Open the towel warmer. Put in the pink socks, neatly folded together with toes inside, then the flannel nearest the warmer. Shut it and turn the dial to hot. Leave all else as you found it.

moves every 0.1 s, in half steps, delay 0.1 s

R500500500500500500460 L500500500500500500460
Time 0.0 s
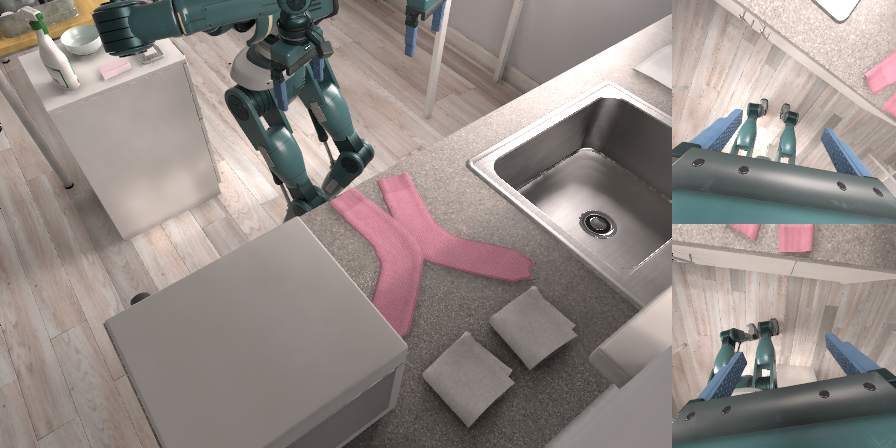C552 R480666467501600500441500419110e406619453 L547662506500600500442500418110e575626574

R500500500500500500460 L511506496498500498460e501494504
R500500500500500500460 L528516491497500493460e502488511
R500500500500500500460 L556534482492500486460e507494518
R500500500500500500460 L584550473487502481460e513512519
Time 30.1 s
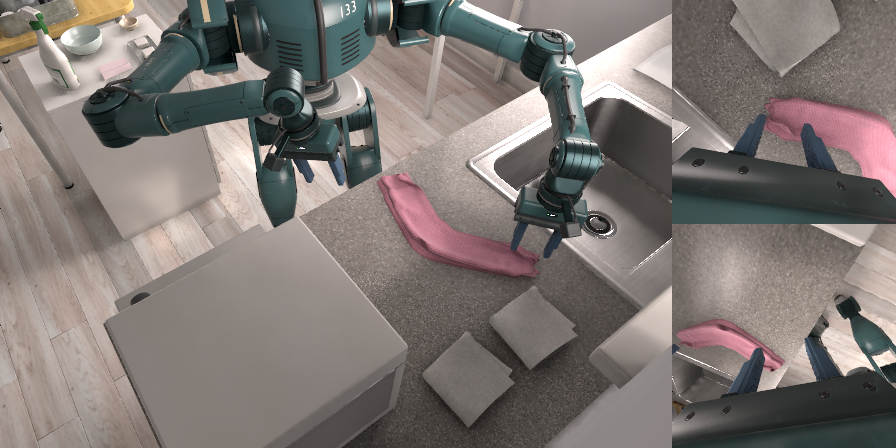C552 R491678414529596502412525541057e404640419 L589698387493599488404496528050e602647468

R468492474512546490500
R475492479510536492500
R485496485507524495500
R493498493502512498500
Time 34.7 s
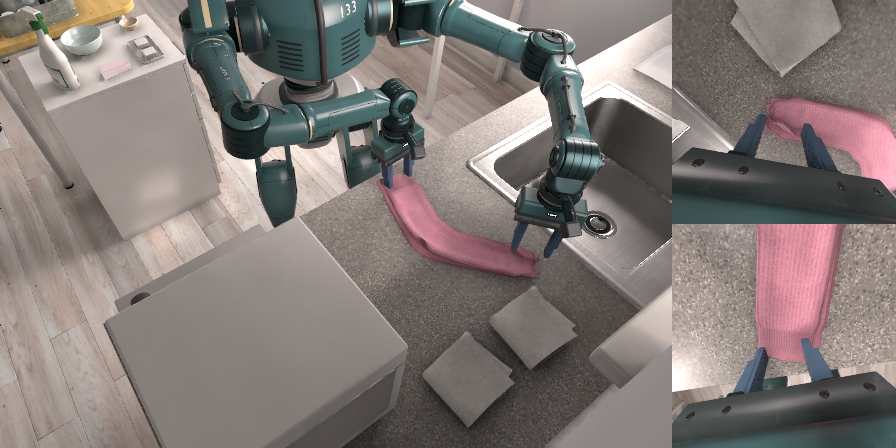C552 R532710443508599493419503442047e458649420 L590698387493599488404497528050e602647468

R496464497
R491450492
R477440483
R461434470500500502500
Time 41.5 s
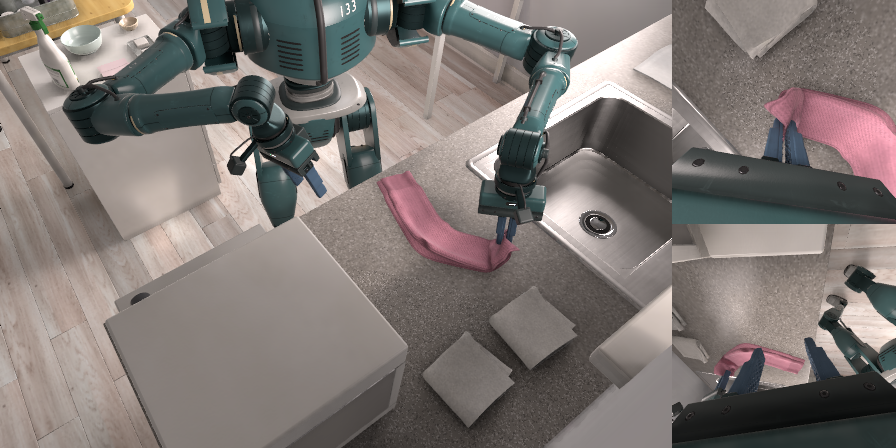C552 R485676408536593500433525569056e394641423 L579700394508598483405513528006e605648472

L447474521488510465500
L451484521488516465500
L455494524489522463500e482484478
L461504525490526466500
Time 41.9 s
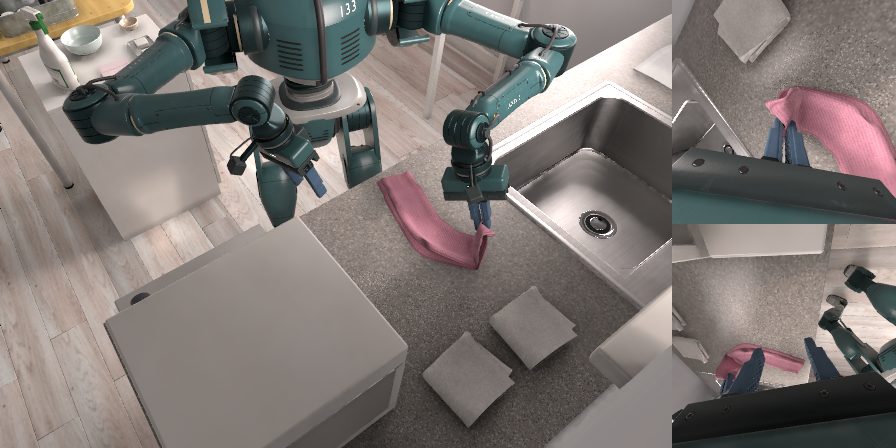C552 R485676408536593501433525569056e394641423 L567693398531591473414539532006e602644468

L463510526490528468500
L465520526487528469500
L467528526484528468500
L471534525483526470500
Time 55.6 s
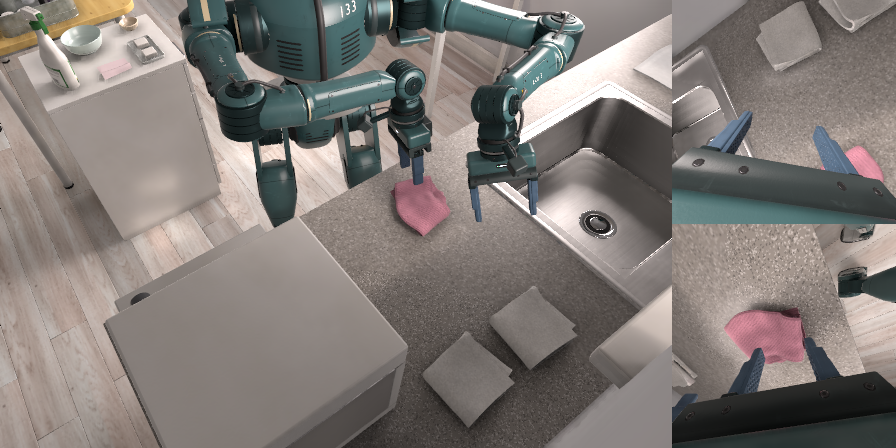C552 R537696434514597483471521593056e458639420 L576683397523591465404527506085e608643476

R506518501
R515550505
R519564508
R515556507
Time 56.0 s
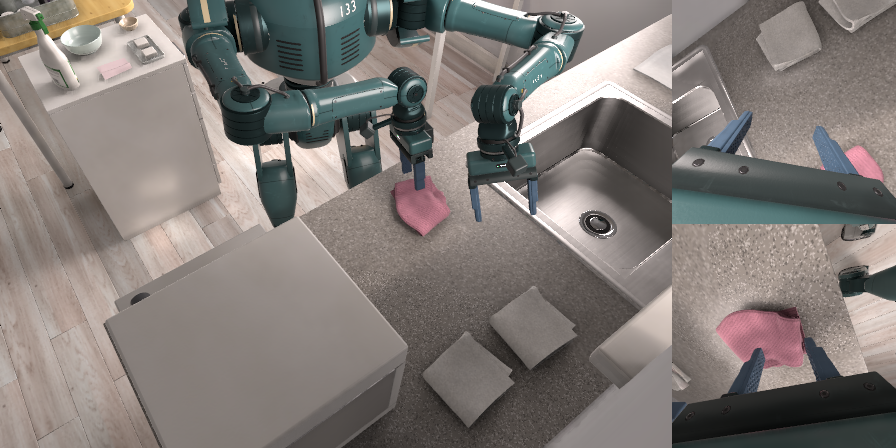C552 R539702434514597483471521593056e460641420 L576683397523591465404527506085e608643476

R507536503
R504520503
R502510502
R500506500
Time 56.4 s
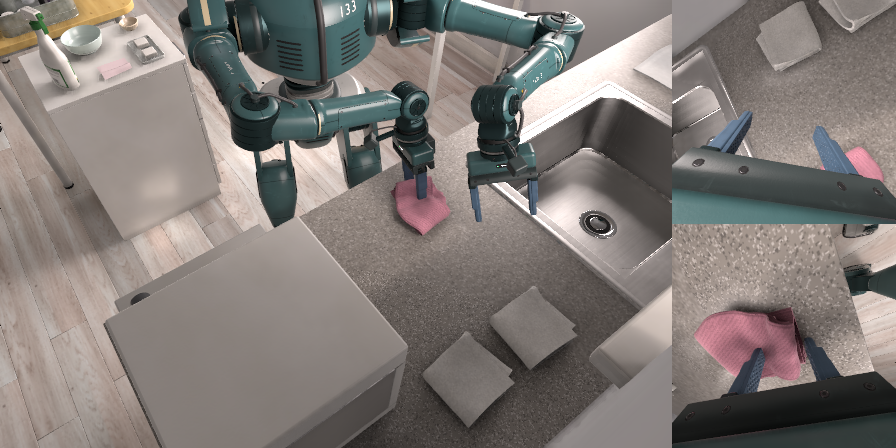C552 R541709435514597483471521593056e462646421 L576683397523591465404527506085e608643476

R500506500
R500508500
R500508498498500500500
R501508494496500499500
R504508489493500497493
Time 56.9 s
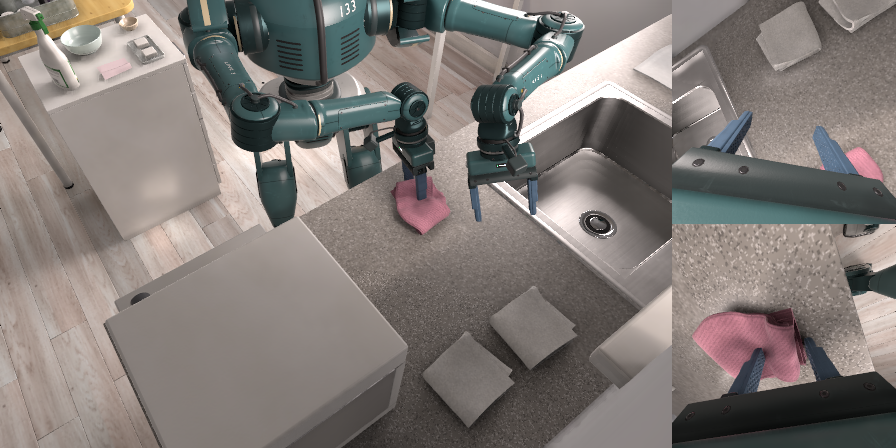C552 R541710435515597482471521593056e462646422 L576683397523591465404527506085e608643476

R505508483491500496500
R506506477489502496500
R506506477485500495493
R506506477483500495500
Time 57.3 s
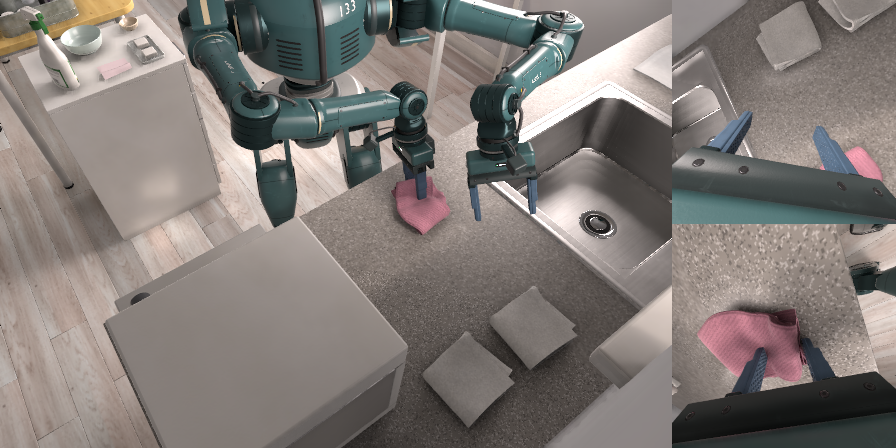C552 R541709434516596478472526592050e463645422 L576683397523591465404527506085e608643476

R506504481483500495493
R506506479485502495500
R505504485491502496493
R504504491494500497500
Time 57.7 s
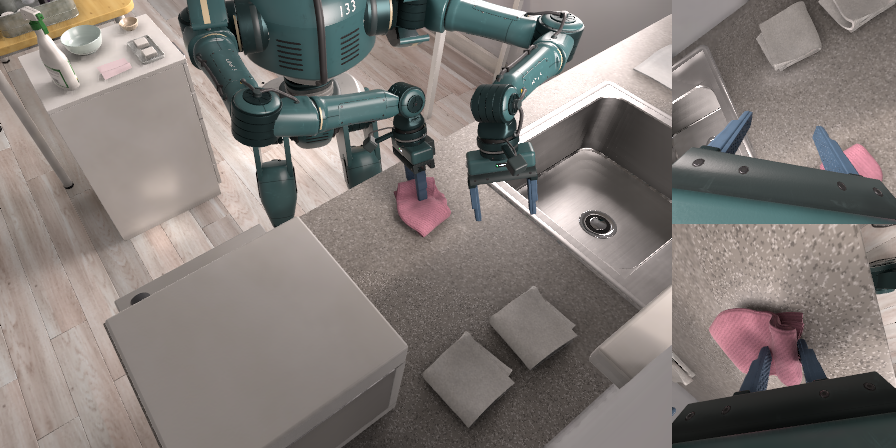C552 R542709431518593469472535589037e463644422 L576683397523591465404527506085e608643476

R503504496498500498493
hold
R500502500500500500493
L500500500
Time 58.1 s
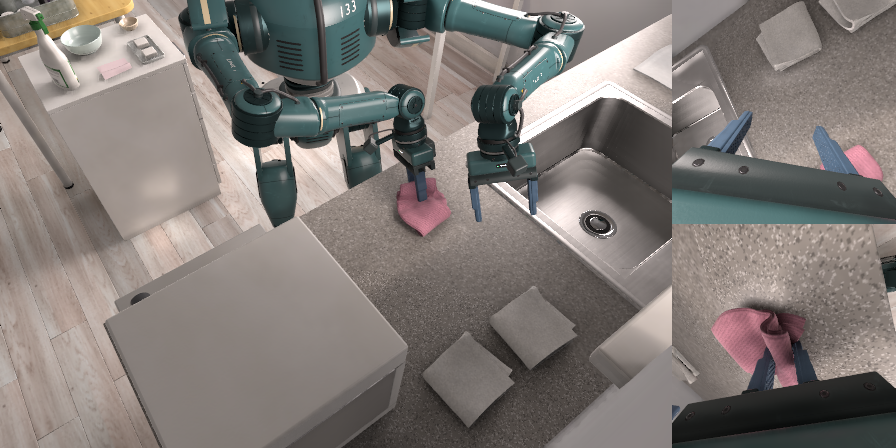C552 R543709430519592467473538589024e463644422 L576683397523591465404527506085e608643476

R500502502500500500493
hold
R500504502500500500495
hold
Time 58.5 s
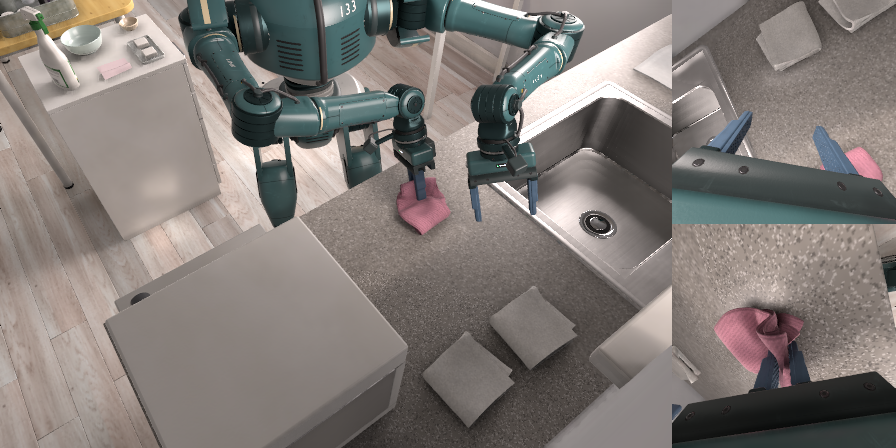C552 R543709430520592466474538589013e463644422 L576683397523591465404527506085e608643476

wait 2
R500504502502498500496
hold
R500504502502500500504
hold
R500500500500500500500
R500494500
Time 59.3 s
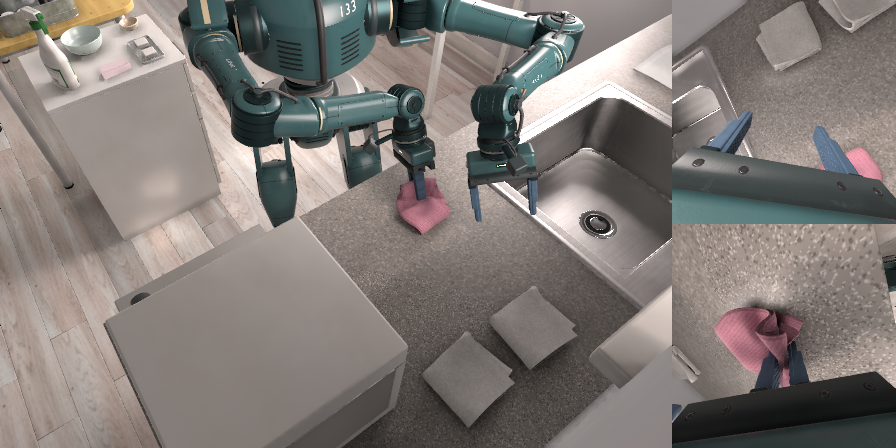C552 R543709430520592466473538588012e463644422 L576683397523591465404527506085e608643476

R500486500
R500470498498500502500
R503456496494500499500
R503442493490498498500
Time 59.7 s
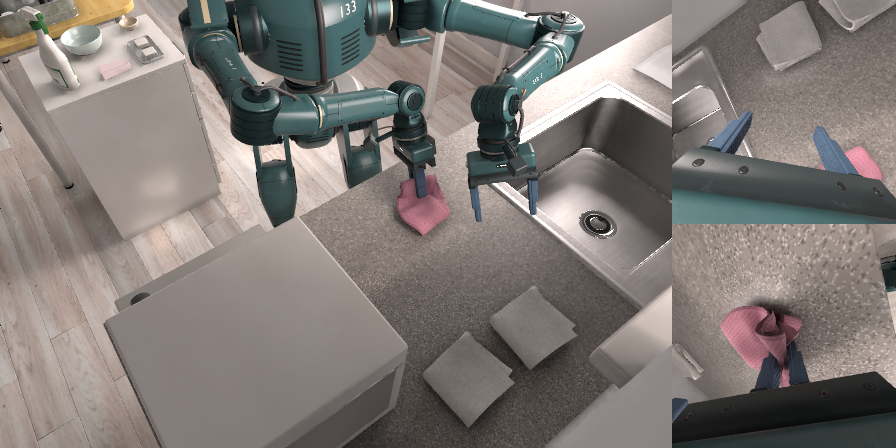C552 R542707429520592466473538588012e463642422 L576683397523591465404527506085e608643476

R503432486488500498500
R506422479484500497500
R507416473480498496500
R504412466476492496500
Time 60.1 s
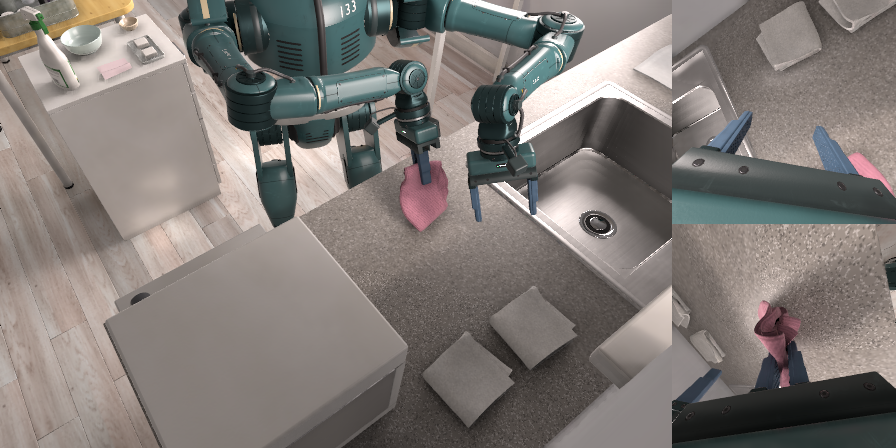C552 R543692427521588458473546585012e462634422 L576683397523591465404527506085e608643476

R502414460476484496500
R499420453476476496500
R495428452478472496500
R495444462482476499500
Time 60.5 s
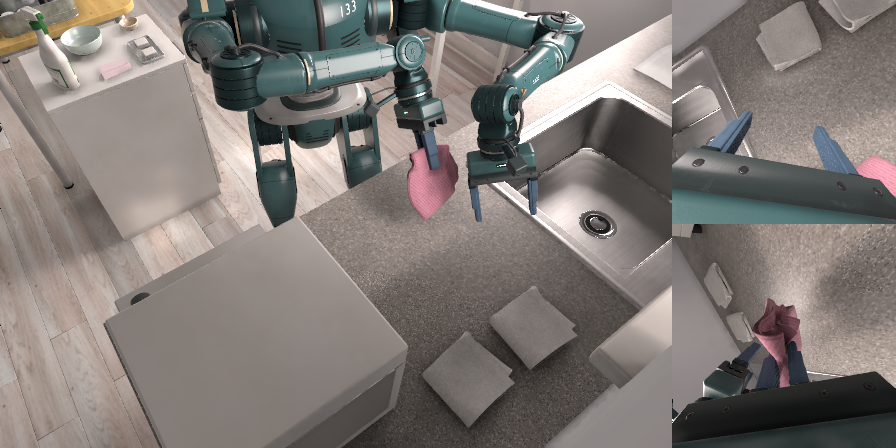C552 R544674419529580448467560573012e458624422 L576683397523591465404527506085e608643476

R497464475488482500500
R500482488
R499494496
R500500500498500500500
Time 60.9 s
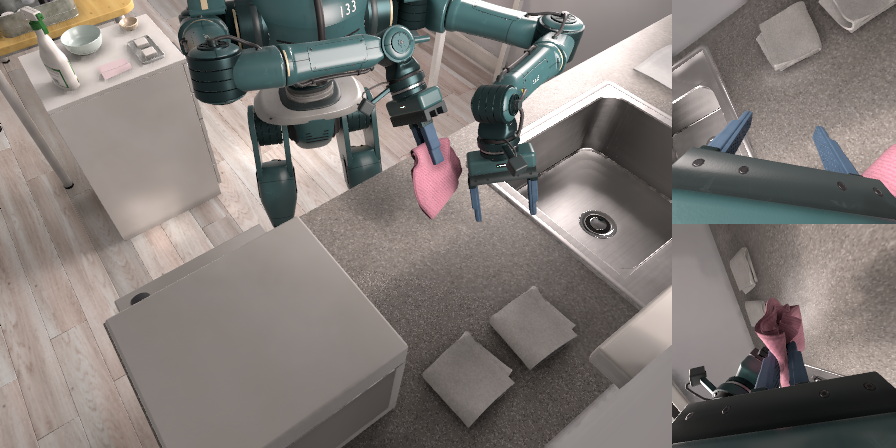C552 R543665413537575445458566562012e451620421 L576683397523591465404527506085e608643476

hold
hold
R500500500
hold
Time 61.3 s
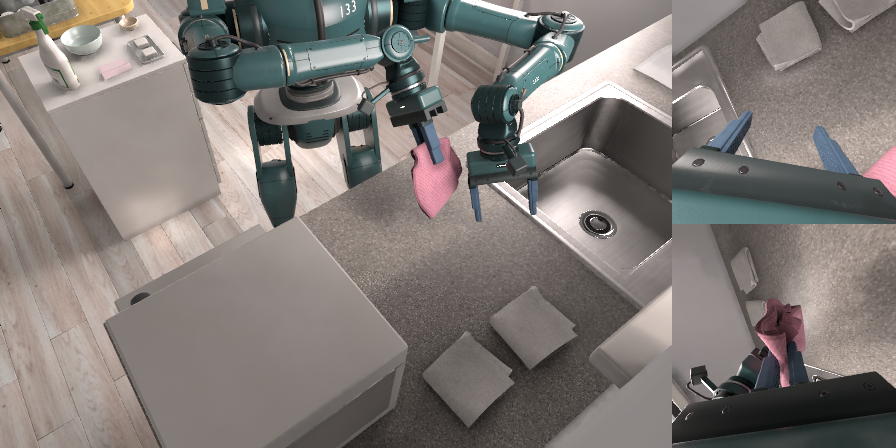C552 R543665413537575444458567562012e451620421 L576683397523591465404527506085e608643476

hold
hold
hold
hold
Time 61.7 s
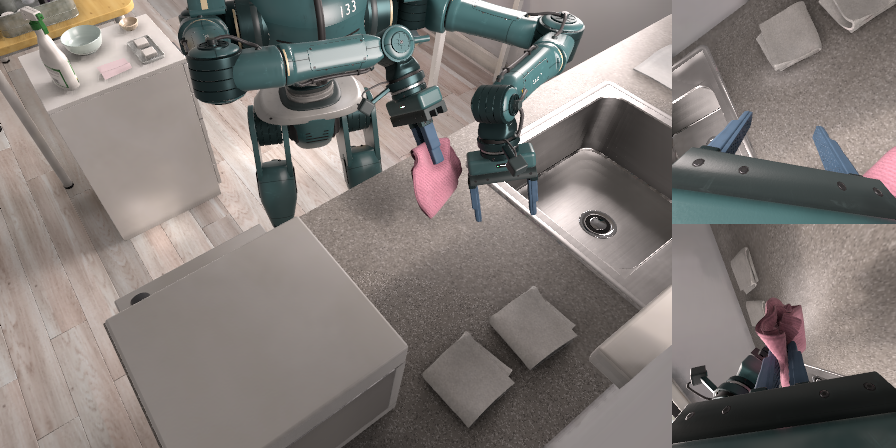C552 R543665413537575444458567562012e451620421 L576683397523591465404527506085e608643476

hold
hold
hold
hold
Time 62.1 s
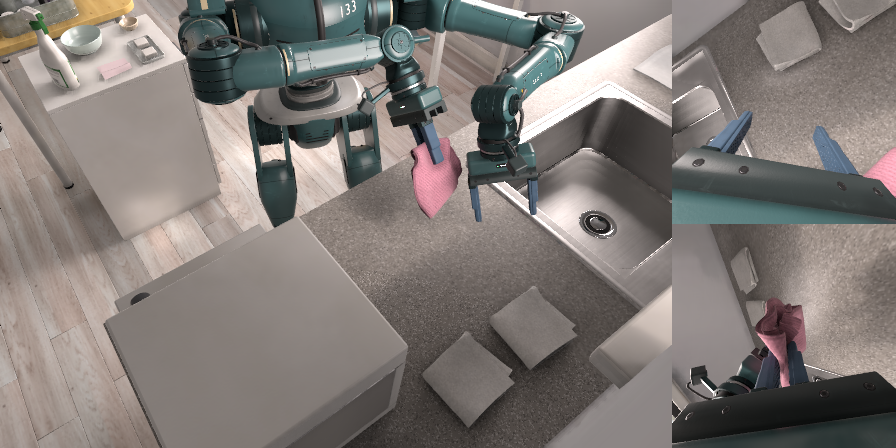C552 R543665413537575445458567562012e451620421 L576683397523591465404527506085e608643476

hold
hold
hold
hold
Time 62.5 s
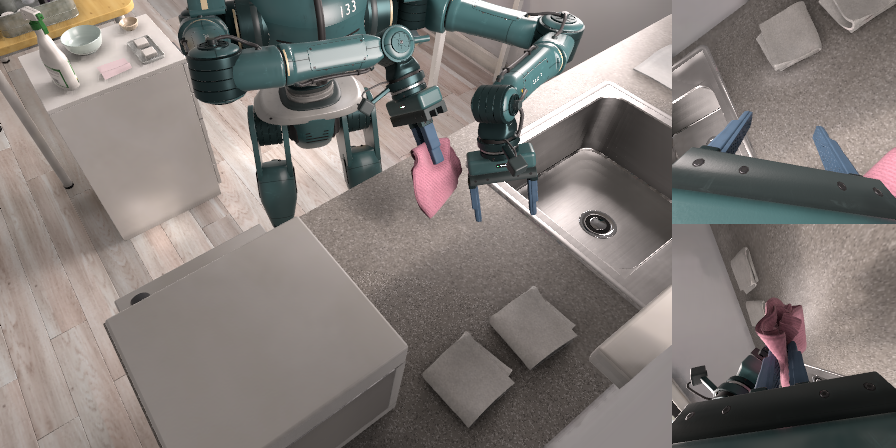C552 R543665413537575445458567562012e451620421 L576683397523591465404527506085e608643476

hold
hold
hold
hold
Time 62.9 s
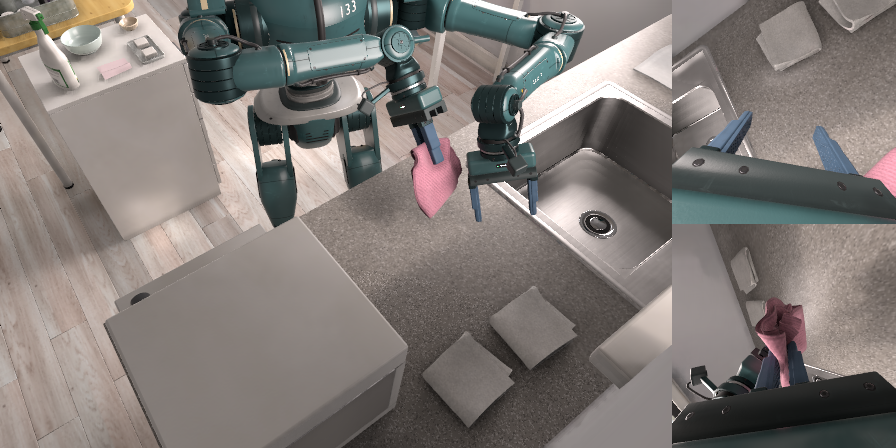C552 R543665413537575445458567562012e451620421 L576683397523591465404527506085e608643476

hold
hold
hold
hold
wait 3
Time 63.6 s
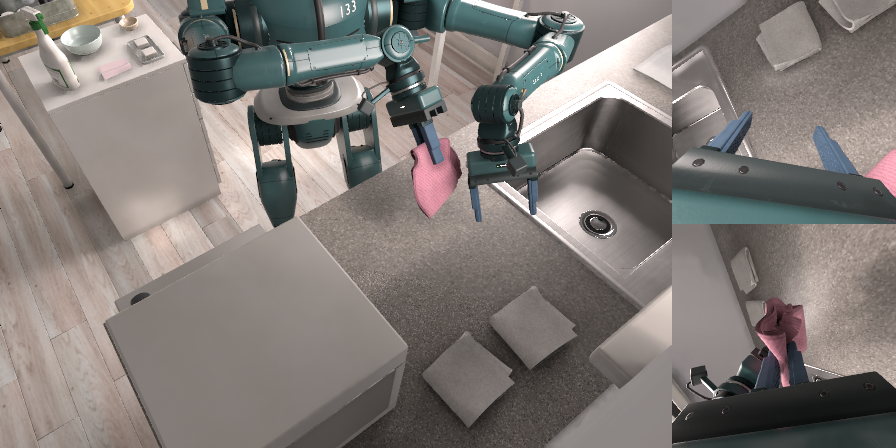C552 R543665413537575445458567562012e451620421 L576683397523591465404527506085e608643476

hold
hold
hold
hold
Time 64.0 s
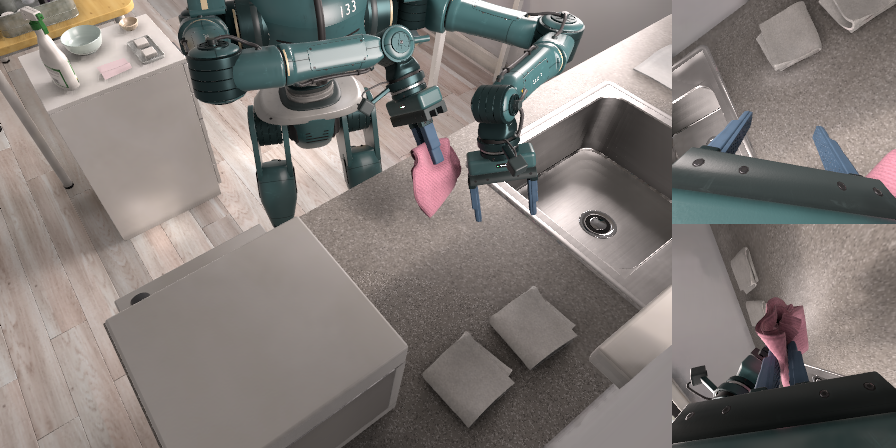C552 R543665413537575445458567562012e451620421 L576683397523591465404527506085e608643476

hold
hold
hold
hold
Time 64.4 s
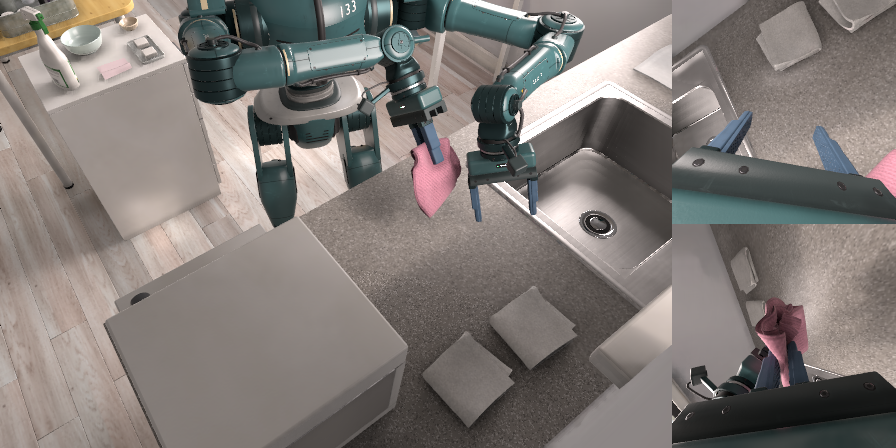C552 R543665413537575445458567562012e451620421 L576683397523591465404527506085e608643476

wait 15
B500496499
B499489496
B498482494
B498477492
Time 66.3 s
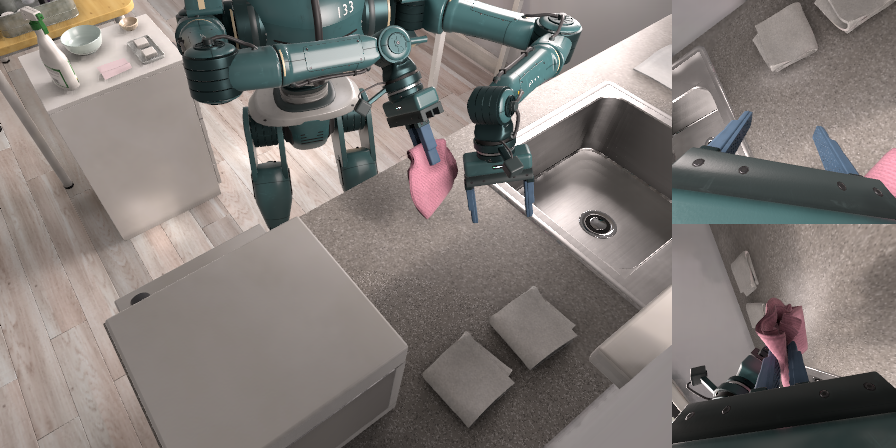C552 R540665412536575444459567562012e449620421 L573683396523591465404527507085e606643475

B498472491
B497468489
B497466488
B497465488
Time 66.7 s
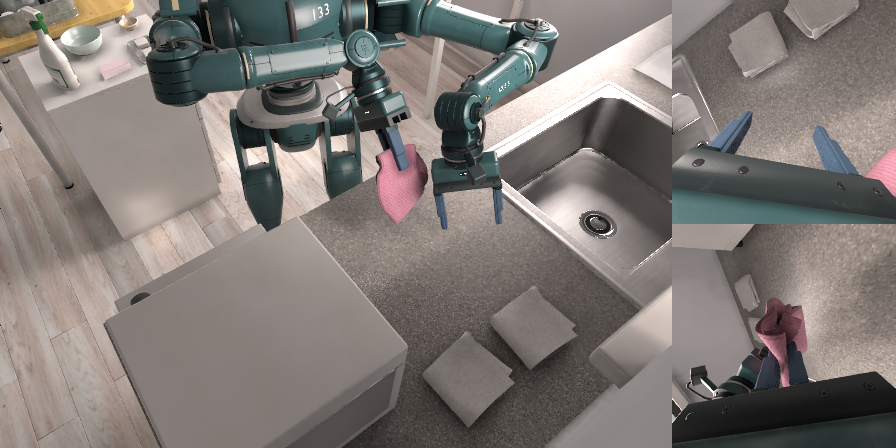C552 R524665409535575443460567563012e435620421 L557683392522591464404527510085e593643471

B497465488
B497466489
B497468489
B498472490
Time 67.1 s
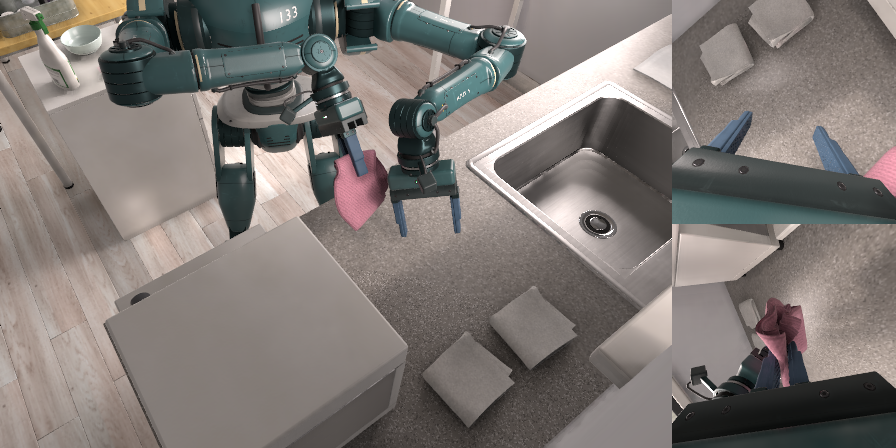C552 R506665406533575442463567564012e417620421 L538683388521591463405527513085e577643465

B498477492
B498483494
B499489496
hold
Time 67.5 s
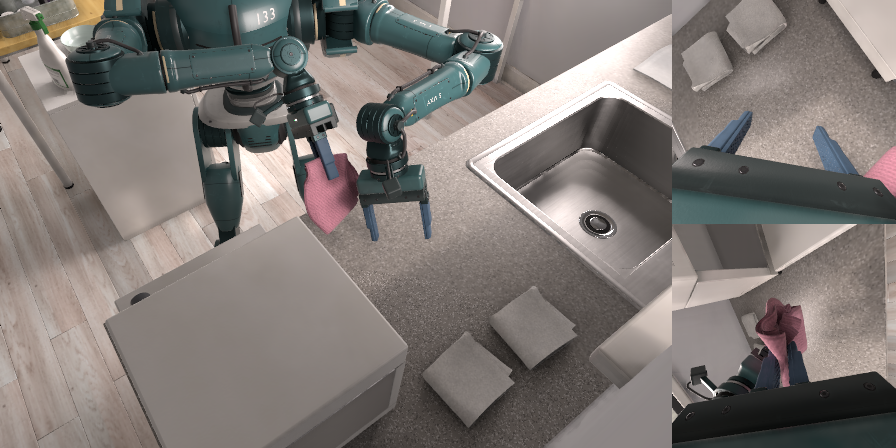C552 R494665404532575441464567565012e405620421 L526683385520591463405527515085e565643461

hold
hold
hold
hold
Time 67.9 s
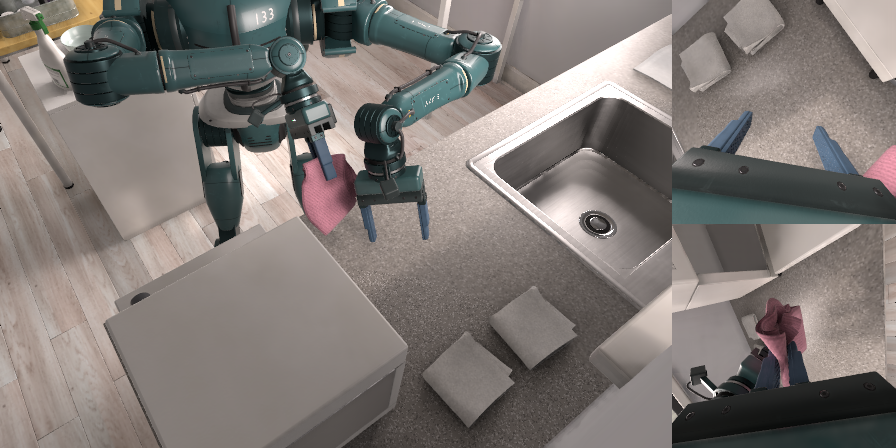C552 R494665404531575441464567565012e403620421 L526683385520591463405527515085e564643461

hold
hold
hold
hold
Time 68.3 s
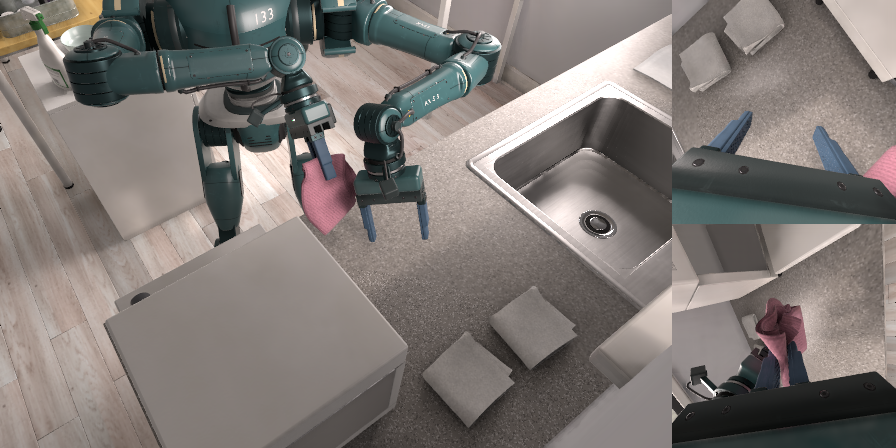C552 R494665404532575441464567565012e403620421 L526683385520591463405527515085e564643461

hold
hold
hold
hold
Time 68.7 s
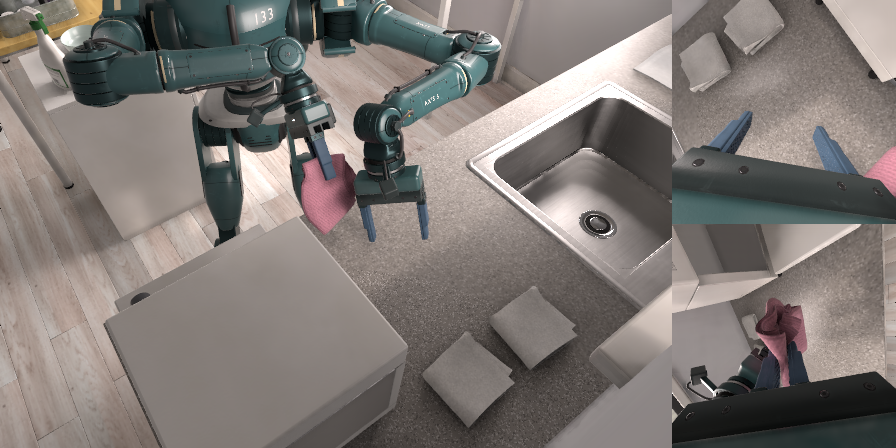C552 R494665404532575441464567565012e403620421 L526683385520591463405527515085e564643461

hold
hold
hold
hold
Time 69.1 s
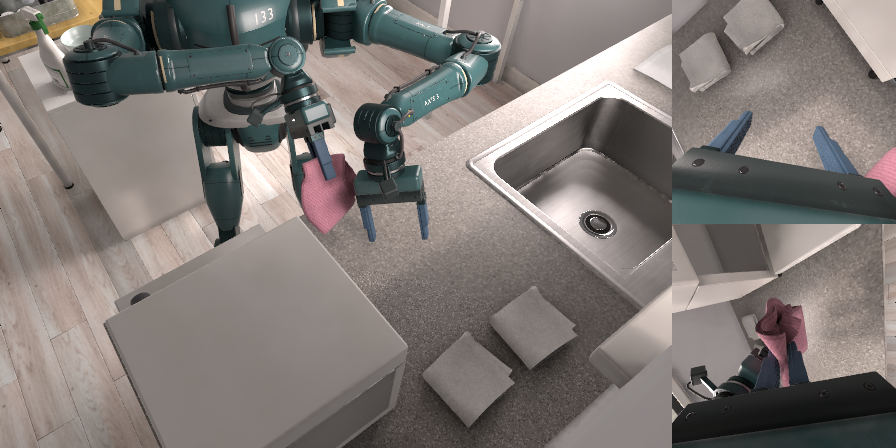C552 R494665404532575441464567565012e403620421 L526683385520591463405527515085e564643461

hold
hold
hold
hold
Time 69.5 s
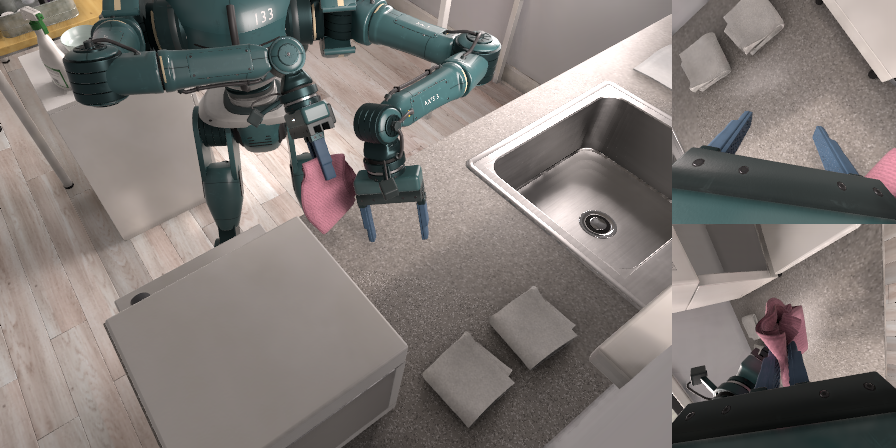C552 R494665404532575441464567565012e403620421 L526683385520591463405527515085e564643461

hold
hold
hold
hold
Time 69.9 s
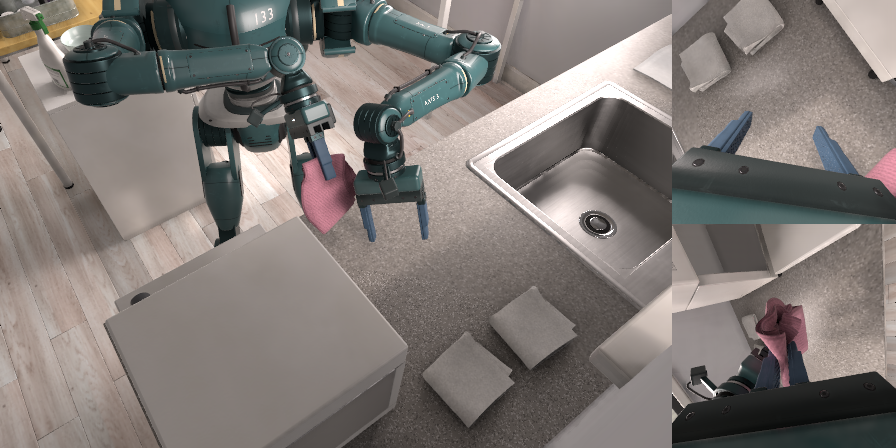C552 R494665404532575441464567565012e403620421 L526683385520591463405527515085e564643461

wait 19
R488500490496500497500
R470500476494498497500
R445500455491496494500
R426500439487496492500
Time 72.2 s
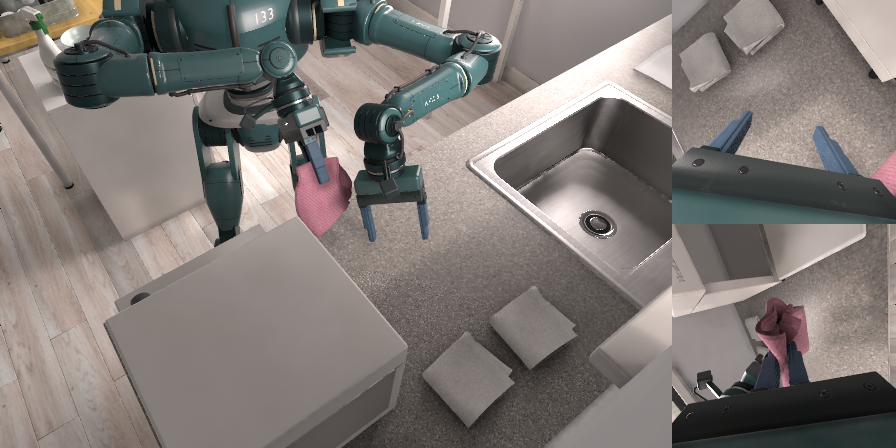C552 R490665401533573440464569563012e400621420 L526683385520591463405527515085e564643461

R415500431484496489500
R412500428484496489500
R414500429483494491500
R412500426483494491500
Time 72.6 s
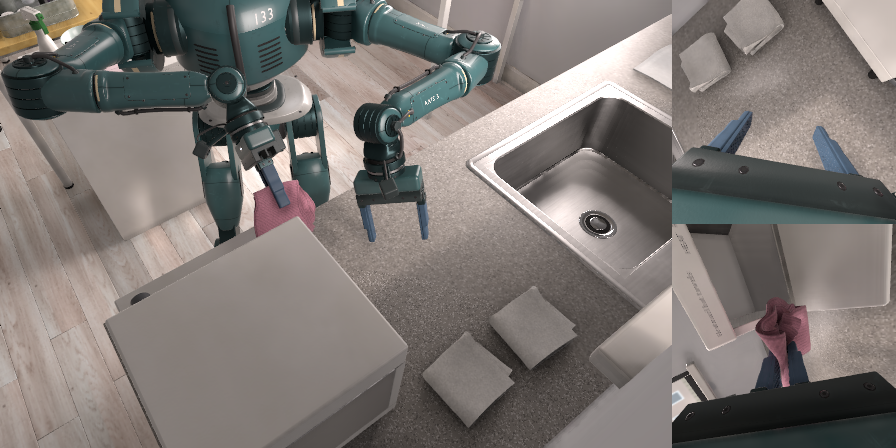C552 R472665386540563433468578554012e378625419 L526683385520591463405527515085e564643461

R412498426482496488500
R414498429484496489500e407528531
R418500430483496491500e416522535
R422502426485496491500
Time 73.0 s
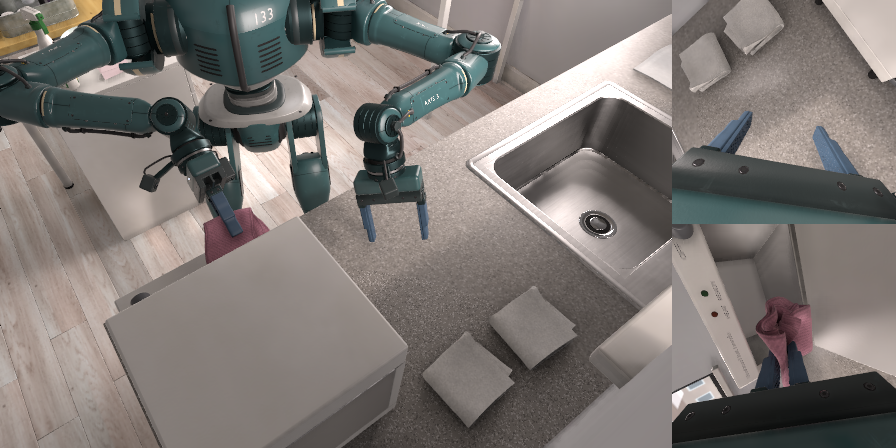C552 R453665371547551428472586543012e356631424 L526683385520591463405527515085e564643461

R431504426487498492500
R439506425491500492500
R454510428493500495500
R471510429493500497500
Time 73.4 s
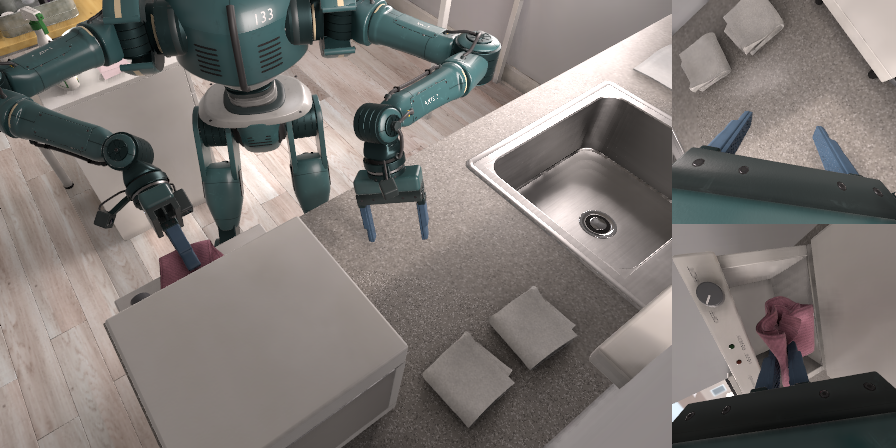C552 R439666355550543425476590536012e345636429 L526683385520591463405527515085e564643461

R494510434494500497504
R513512439496500497500
R523516445e544504474
R523520453496502497500e541504477
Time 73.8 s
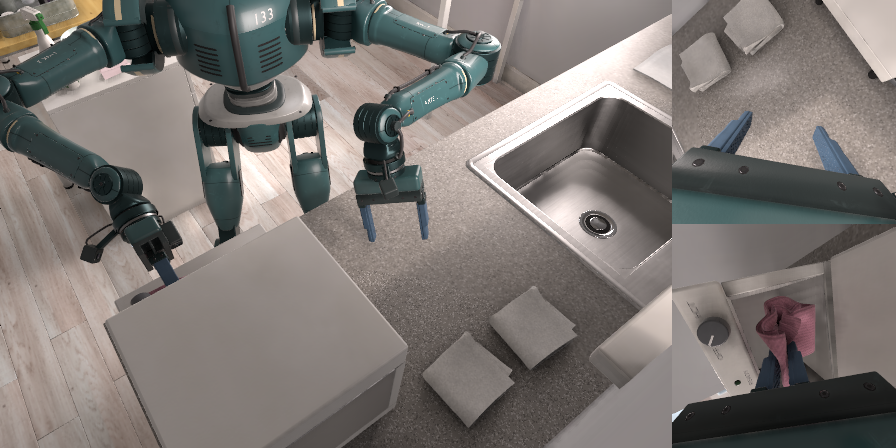C552 R438669341551540424478592533011e348639427 L526683385520591463405527515085e564643461

R518522467e532514482
R514530480500500500500e521522488
R503532494
R495534507502500502500
